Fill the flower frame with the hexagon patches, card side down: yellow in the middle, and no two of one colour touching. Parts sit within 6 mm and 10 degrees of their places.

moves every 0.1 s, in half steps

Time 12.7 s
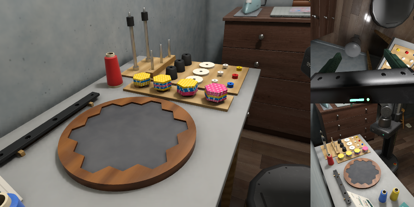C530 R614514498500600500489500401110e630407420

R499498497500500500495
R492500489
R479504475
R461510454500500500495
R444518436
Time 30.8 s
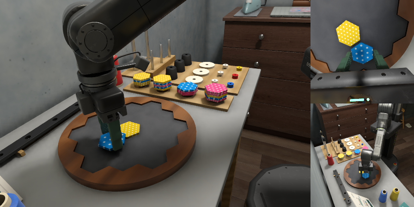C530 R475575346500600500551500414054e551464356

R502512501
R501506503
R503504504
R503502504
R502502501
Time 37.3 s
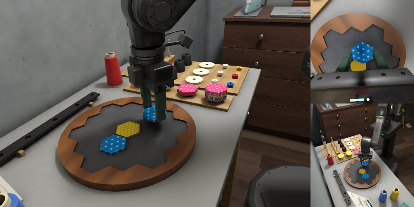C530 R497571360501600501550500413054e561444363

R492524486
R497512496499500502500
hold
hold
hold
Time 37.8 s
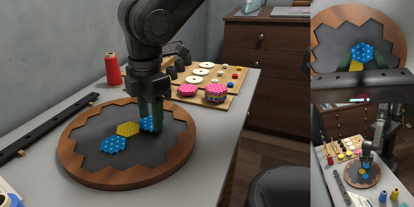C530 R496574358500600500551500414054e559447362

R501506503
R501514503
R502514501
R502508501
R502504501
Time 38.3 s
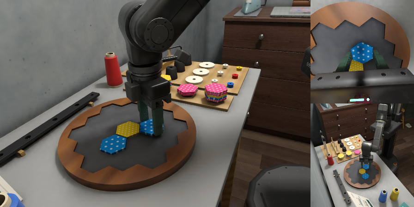C530 R496577358500600500551500414054e558449362

R502504501
R502504501
hold
R501500503
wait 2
R502500501500500500510
hold
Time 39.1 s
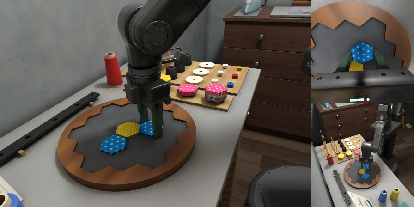C530 R496578358500600500551500414054e557450361

hold
hold
hold
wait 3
R504482505
R508462511
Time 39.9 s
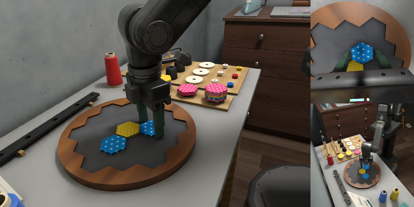C530 R496577358500600500551500414064e558449362

R521446529500508500500
R532440549500516500500
R544448569500524500500
R552462580500532500500
R555478587500536500500
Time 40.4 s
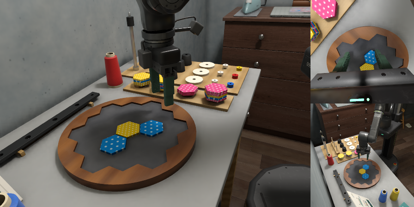C530 R505564373500600500535500406064e566436371

R557490588500536500500
R557500588500534500500
R556510585500532500500
R549522574500528500500
R540528560501520498500
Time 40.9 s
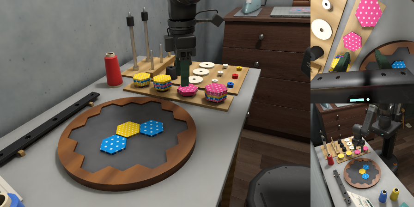C530 R519565395500600499505499400064e570430383

R526530539501510498500
R514526521
R507516508502500501500
hold
hold
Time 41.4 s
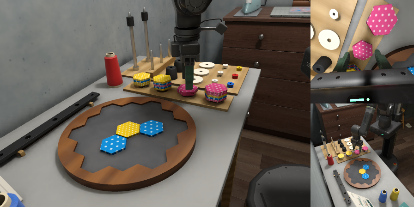C530 R523571401500600500500500400064e568432387

hold
R501506498
R501514498
R503516499500498500500
R503512499500498500495
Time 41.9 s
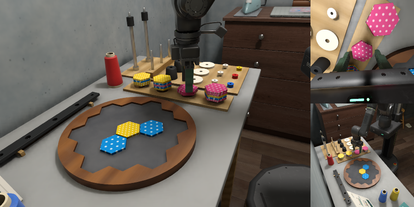C530 R523573401500600500501500400064e566434386

R503508499
R502504501
R502502501
hold
R501498498500500500495
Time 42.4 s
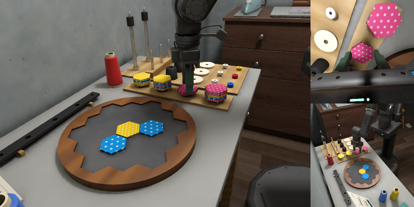C530 R523575401500600500501500400059e565435386

hold
R502498501500500500495
hold
R502500501500500500495
hold
hold
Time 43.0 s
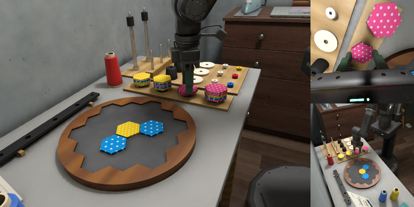C530 R523575401500600500501500400054e565435386

R494482494
R484468487500502500500
R463462468500506500500
R438466451500512500500
R423472440500520500500
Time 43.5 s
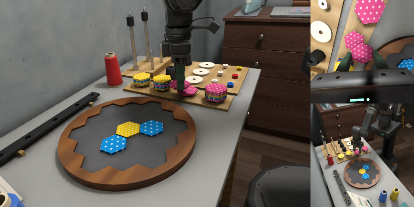C530 R514568394500600500497500400054e567433382

R418482437499524502500
R417490435499526502500
R415496434500528500500
R415500434500528500500
R417504435499526502500
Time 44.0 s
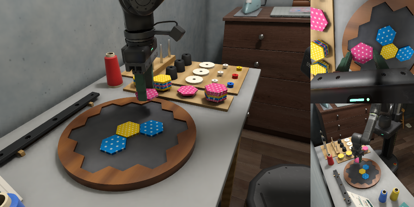C530 R491565376501600501472501404054e559444373

R417510435499526502500
R418516437499526502500
R428522445499522502500
R441526454499516502500
R460528469499508502500
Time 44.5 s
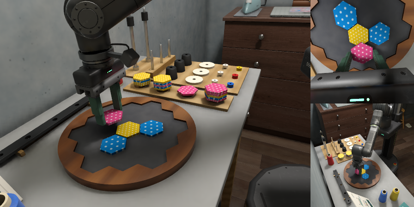C530 R470571360501600500452501412054e549462364

R479524484
R494512494
R500502500
hold
hold
hold
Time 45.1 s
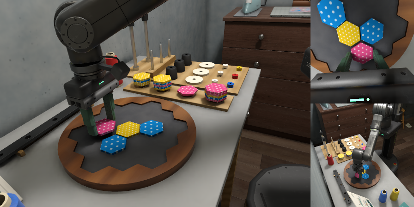C530 R467574358500600500451500413054e547467363

R502506501
R502512501
R502512501
R504508502
R504506502
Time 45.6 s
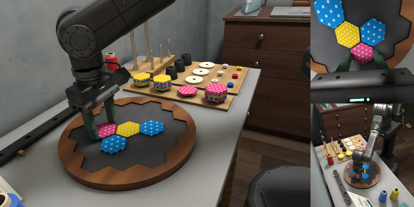C530 R468577358500600500451500413054e546469363

R504504502
hold
R504502502
hold
R502500501
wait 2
R502500501500500500510
hold
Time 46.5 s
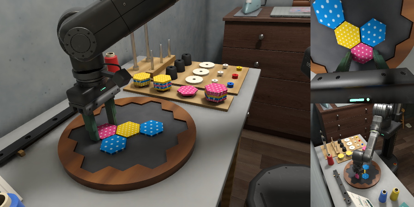C530 R468578358500600500451500413054e546469363

hold
hold
hold
hold
R508480507
R517462511
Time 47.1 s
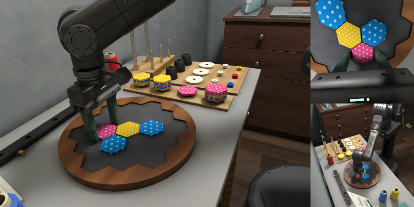C530 R468576359500600500451500413064e546468363

R538448530500496500500
R561448547500490500500
R577454560500482500500
R584468564500476500500
R586480567500474500500
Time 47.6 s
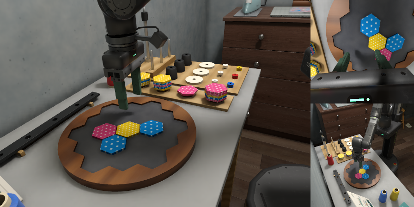C530 R486565372499600500465500406064e556448370

R588488568500474500500
R590494569501476498500
R590500569501476498500
R588506568500474500500
R586512567500476500500
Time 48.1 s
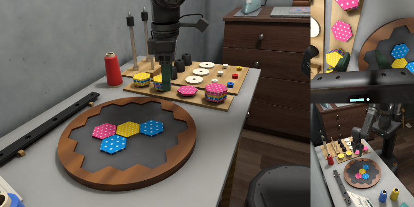C530 R510565391499600500488500401064e566434380

R579520561501480498500
R566526550501486498500
R544528533
R524526518500498500500
R511516508
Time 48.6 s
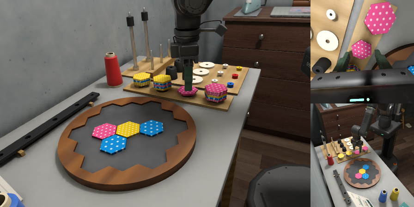C530 R523572401500600500497500400064e567433386

hold
hold
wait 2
R503506499
R503514499500502500500
R501516498
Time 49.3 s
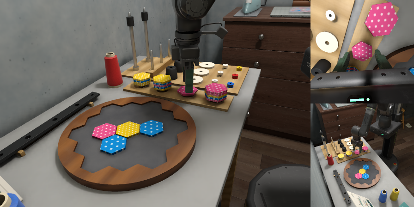C530 R523574401500600500496500400064e566434386

R500512500500500500495
R502508501
R502506501
R502502501500500500495
hold
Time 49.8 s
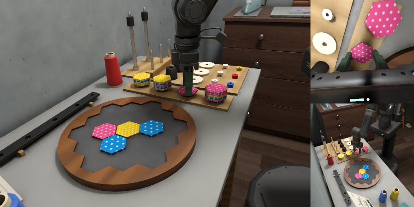C530 R523576401500600500496500400055e564436386

R503500499500500500495
hold
R503500499500500500495
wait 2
R498484495
R492468485500502500500
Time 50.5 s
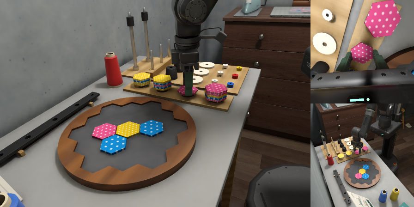C530 R523575400500600500496500400054e565435386

R477460463500506500500
R464460440500510500500
R455468423500518500500
R450478416500522500500
R447486412499524502500
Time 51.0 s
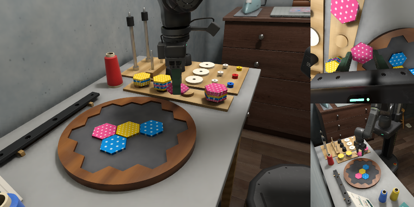C530 R513566384501600500484500401054e567433377

R447492412499524502500
R449498413499526502500
R448504415500526500500
R448508415500524500500
R450514416499522502500
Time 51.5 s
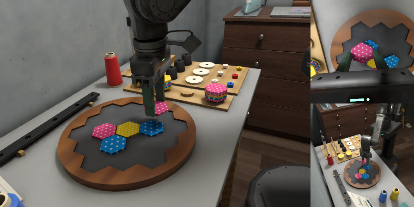C530 R498567360501600501461501408054e563442364

R456522426499520502500
R464528440497514501500
R477528463
R489522483500502500500
R498512495
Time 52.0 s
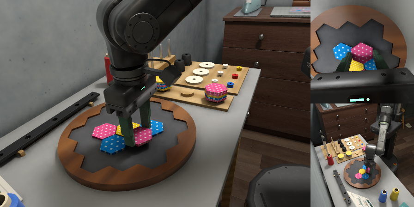C530 R489574346501600500451500413054e557453356

R501504498499500502500
hold
hold
R501502503
R501506503
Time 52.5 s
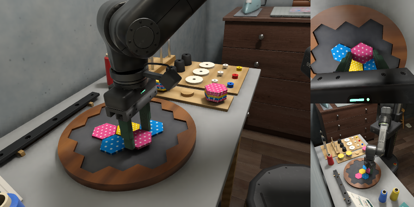C530 R489575346500600500451500413054e557453355

R503508504
R504508502
R502506501
R502502501
R501500503
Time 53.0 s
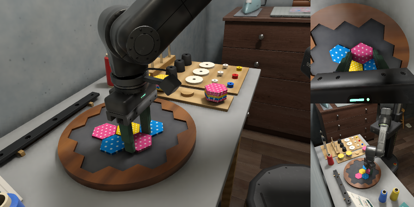C530 R489577346500600500451500413054e556455355

R502498505
hold
hold
hold
R502498501500500500510
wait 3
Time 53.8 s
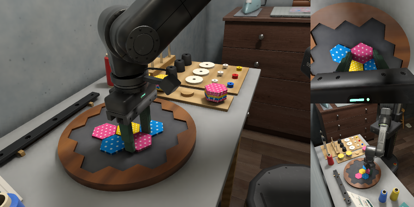C530 R489577346500600500451500413054e556455355

hold
hold
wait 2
R504480505
R511458508
R531438523
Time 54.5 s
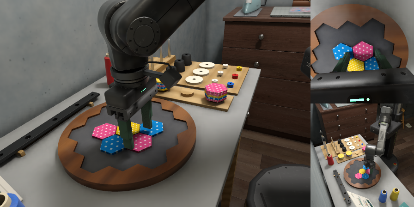C530 R490573347500600500451500413064e558451356

R549432540
R566438554
R578452563
R585468566501502498500
R587478570
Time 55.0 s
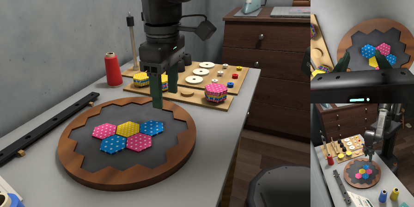C530 R508559361500600500451500413064e571433365

R589488571500502500500
R589494571500502500500
R588502568
R586510567
R579520561500502500500
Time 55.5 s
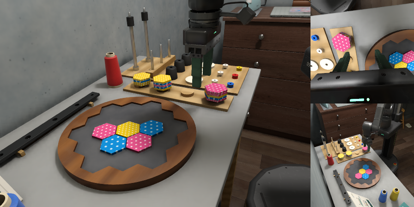C530 R531559380500600500450500414064e581422375

R567526552
R544528535
R524526520
R511516508
hold
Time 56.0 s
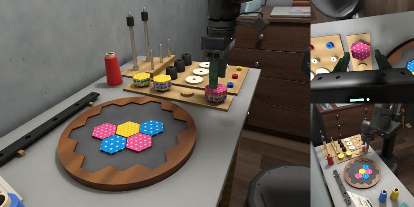C530 R541565388500600500449500414064e580423379

hold
hold
R501502503
R499506506500498500500
R499510506
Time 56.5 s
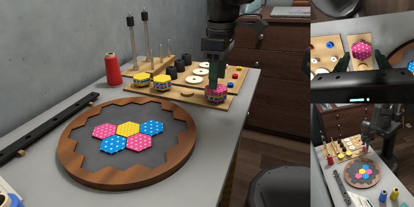C530 R541566389500600500450500414064e579423379

R500514504500498500500
R501514503
R502514501500500500495
R502510501
R502506501
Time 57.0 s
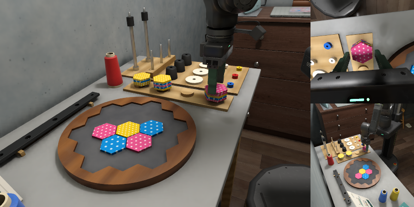C530 R541570389500600500450500413064e576426379

hold
R503500499500500500495
R503500499
R502500501500500500495
hold
R502500501500500500495
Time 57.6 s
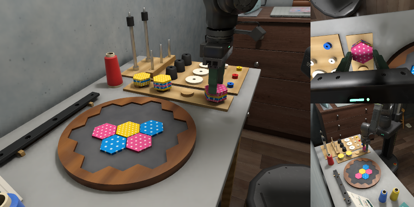C530 R541570389500600500450500413054e575426379

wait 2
R500492500
R498482499
R487474495500506500500
R473470490500514500500
R458472484500524500500
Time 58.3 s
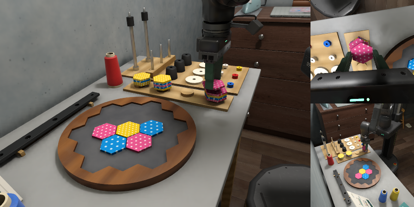C530 R538566388500600500446500416054e578424379

R447476480500532500500
R441482479500534500500
R437488477499534502500
R437494477499534502500
R437498477502534501500
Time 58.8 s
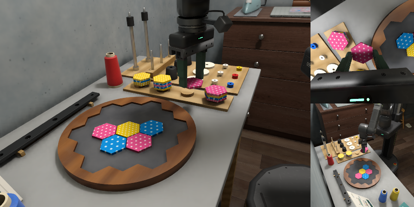C530 R521561382500600500422500437054e575427376

R437502477502534501500
R437504477499534502500
R438506480499534502500
R438510480499534502500
R439514478500534500500
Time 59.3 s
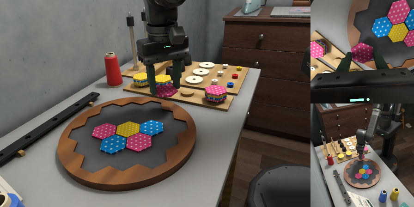C530 R504563376500600500406500465054e566436373

R441518479500532500500
R449524481499532502500
R457528483499532502500
R467528489499528502500
R479526493500520500500
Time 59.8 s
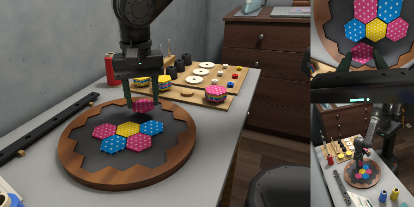C530 R490570371500600500400500494054e557447370

R490520497500510500500
R496514498
R502508501
R502502501
hold
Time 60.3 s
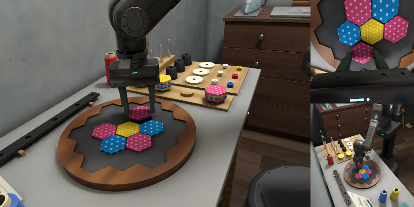C530 R489574371500600500400500499054e555450369

hold
R502504501
R502512501
R502514501
R502510501
R502506501
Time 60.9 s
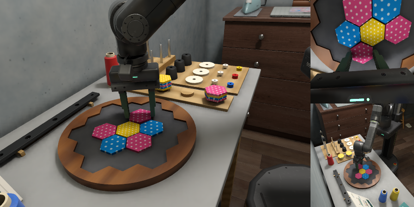C530 R489577371500600500400500499054e554452369

R503504499
hold
hold
hold
R502498501500500500510
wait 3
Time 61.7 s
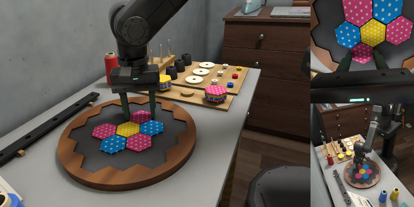C530 R489578371500600500400500499062e553452369

hold
hold
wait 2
R505480503
R513458505
R536438513499502502500
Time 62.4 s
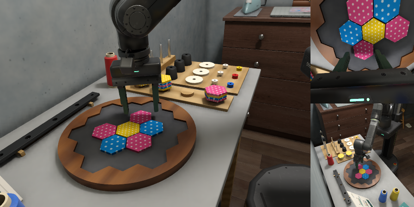C530 R491572371500600500400500499064e556449369

R561432522500504500500
R583440531500504500500
R596458536500506500500
R603474537500508500500
R604486538501506498500
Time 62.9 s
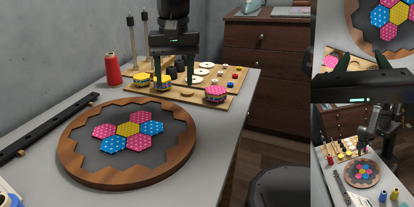C530 R514560380499600500400499504064e571430375

R606498539501506498500
R604508538500508500500
R596520534500506500500
R581528528
R553530520
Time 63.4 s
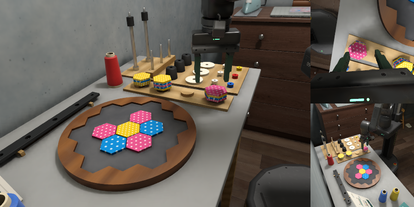C530 R539565389500600500400500509064e579423379

R530526512
R513516505
R504506500
R503500499500502500500
hold
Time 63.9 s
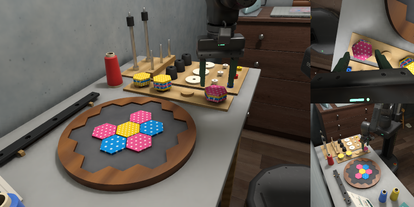C530 R541568389500600500400500509064e577424379

hold
R500506500500496500500
R500514500500492500500
R502516501500492500500
R502512501500496500495
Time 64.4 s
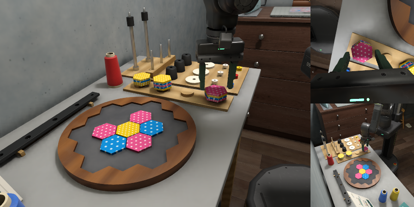C530 R541571389500600500400500505064e575426378

R502508501
R502506501
hold
R502500501500500500495
hold
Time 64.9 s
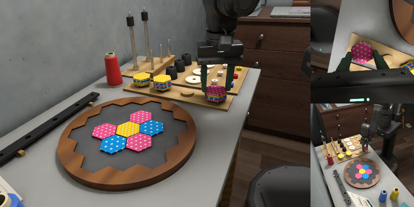C530 R541572390500600500400500505055e574427378

R503498499500500500495
hold
R502498501500500500495
hold
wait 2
R492482498
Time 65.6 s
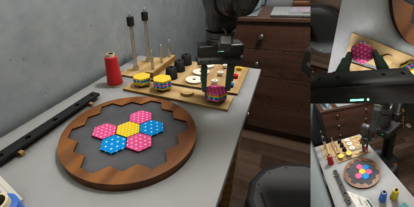C530 R541572390501600500400501505054e574427378

R477466497
R446462496
R415468493500498500500
R397476489
R390486488499498502500
